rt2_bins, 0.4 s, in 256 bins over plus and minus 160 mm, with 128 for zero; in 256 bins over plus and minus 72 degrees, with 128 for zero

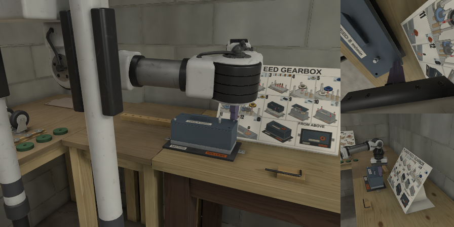R 625 -296 114, 2 -1 -100, 96 -29 2, 0. Base. Camera -237 -459 399, 86 41 -31, 42 -91 -1

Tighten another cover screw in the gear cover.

0 128 127 133 128 129 127 254 128 128 128
